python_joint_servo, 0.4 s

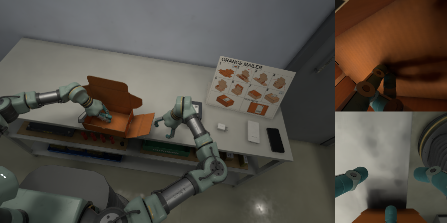R joints 76 56 -72 90 -119 105 33, 520 -319 877, 2 26 -96, -84 53 13, 70, tips 0 -43 147, 37 21 146, -37 21 146. L joints 79 24 -89 84 -107 73 126, 550 6 820, 2 -45 -89, 0 89 -45, 21, tips 0 -34 130, 10 -10 155, -5 -6 153. Torso joints 302. Base. Camera 46 -313 1754, 55 0 -84, 13 -99 9
right.servo_j([1.331, 0.978, -1.262, 1.574, -2.071, 1.837, 0.577])
right.gripper.move(0.070)
right.move_thumb(0.000, -0.043, 0.147)
right.move_index(0.037, 0.021, 0.146)
right.move_middle(-0.037, 0.021, 0.146)
left.servo_j([1.371, 0.425, -1.548, 1.469, -1.861, 1.267, 2.202])
left.gripper.move(0.021)
left.move_thumb(0.000, -0.034, 0.130)
left.move_index(0.010, -0.010, 0.155)
left.move_middle(-0.005, -0.006, 0.153)
torso.move(0.302)
base.move(0.000, 0.000, 0.000)

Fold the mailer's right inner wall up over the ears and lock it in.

right.servo_j([1.242, 0.962, -1.167, 1.558, -1.950, 1.745, 0.592])
right.gripper.move(0.086)
right.move_thumb(0.000, -0.053, 0.147)
right.move_index(0.045, 0.026, 0.146)
right.move_middle(-0.046, 0.027, 0.146)
left.servo_j([1.360, 0.412, -1.563, 1.450, -1.861, 1.275, 2.195])
left.gripper.move(0.023)
left.move_thumb(0.000, -0.033, 0.131)
left.move_index(0.011, -0.011, 0.155)
left.move_middle(-0.008, 0.005, 0.151)
